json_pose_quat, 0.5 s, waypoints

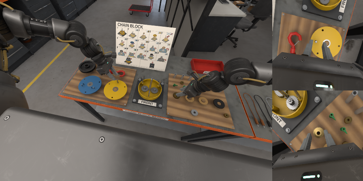R 474 -204 59, 21 35 -91, 86 -52 0, 43. L 485 227 103, -1 -41 -91, -100 3 0, 32. Base. Camera 117 12 589, 51 10 -86, 19 -98 0
{"right": {"position": [0.474, -0.204, 0.059], "rotation": [0.105, -0.852, -0.480, -0.181], "gripper": 0.043}, "left": {"position": [0.485, 0.227, 0.103], "rotation": [0.148, 0.683, -0.700, 0.145], "gripper": 0.032}, "base": [0.000, 0.000, 0.000]}

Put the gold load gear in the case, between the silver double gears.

{"right": {"position": [0.475, -0.204, 0.028], "rotation": [0.100, -0.854, -0.478, -0.181]}, "left": {"position": [0.485, 0.228, 0.103]}}
